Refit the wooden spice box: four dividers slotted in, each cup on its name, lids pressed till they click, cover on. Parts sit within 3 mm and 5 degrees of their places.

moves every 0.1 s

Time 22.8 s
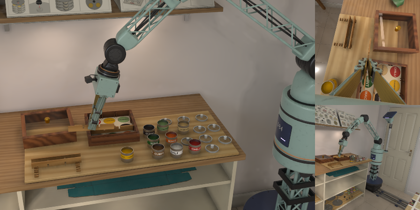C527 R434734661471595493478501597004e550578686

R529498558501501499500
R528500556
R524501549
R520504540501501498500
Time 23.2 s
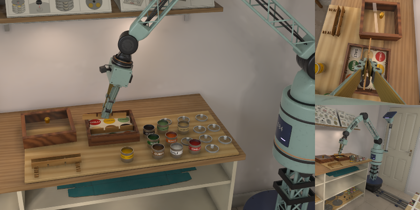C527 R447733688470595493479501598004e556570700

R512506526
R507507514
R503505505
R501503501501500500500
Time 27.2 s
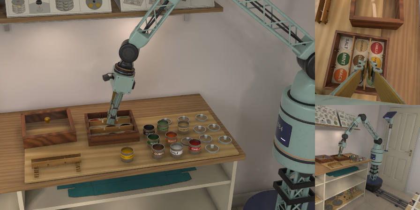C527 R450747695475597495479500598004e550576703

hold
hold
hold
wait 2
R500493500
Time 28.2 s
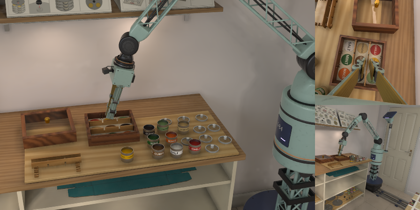C527 R450736694474596495479500598016e555570703

R481479469
R470495455500500498500
R466501448501499498500
R464506444
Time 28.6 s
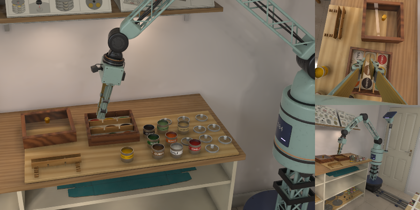C527 R440731678477597495479500598016e551576693

R463507443500499499500
R463506444500499499500
R463506444
R464506443499499500500
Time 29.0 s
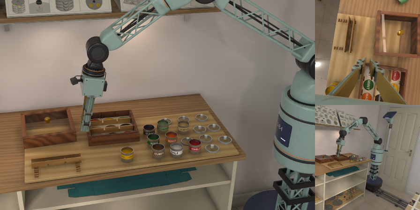C527 R425733655482598497478499598016e542593679

R464506444
R465508447499498501500
R468507450499498501500
R470506456499499501500
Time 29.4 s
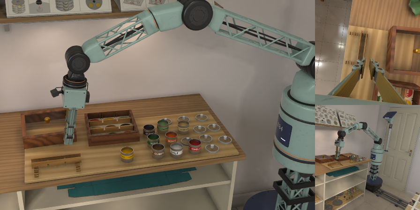C527 R411734633484599497476500597016e533616667

R473509460
R480511472
R488512484
R494509493
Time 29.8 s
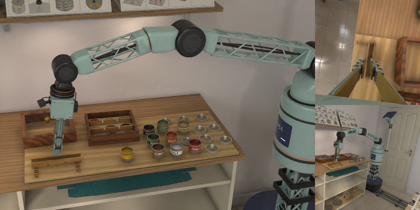C527 R404738620485599497476499597016e528637660

hold
hold
hold
hold
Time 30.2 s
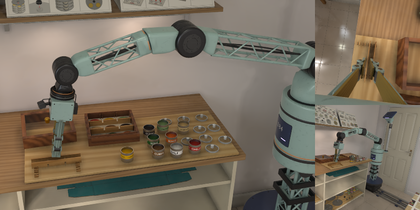C527 R403739620483598496476500597016e528636660

R499507501500500500500
R499513501
R499520501
R500520500
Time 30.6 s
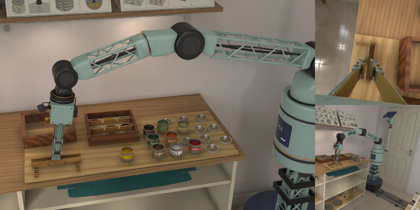C527 R403744620483599496476500597016e527639660

R500519500
R500516500500500500484
R500508500
hold
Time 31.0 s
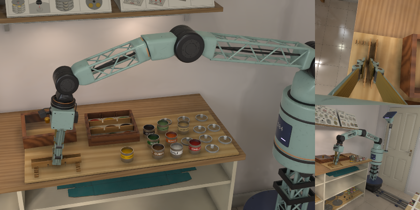C527 R403749620483598496476500597013e527642659

hold
R500500501
hold
hold
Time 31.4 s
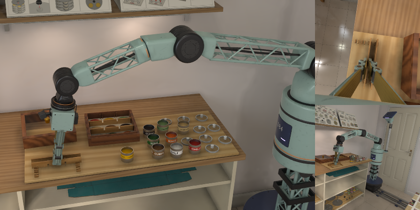C527 R403750620483599496476500597004e527642659

hold
hold
R500492500
R500483501
R503469505500501500500
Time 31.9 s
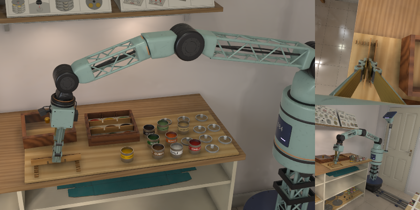C527 R403745620483598496476500597004e527640660

R507465511500503500500
R516470523500511500500
R522481534500520500500
R527491541501528499500
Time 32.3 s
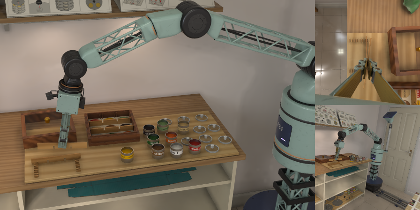C527 R409735631481598498496501600004e532619664

R528493544501532499500
R528494543502534499500
R526495542502534498500
R525497539502535498500
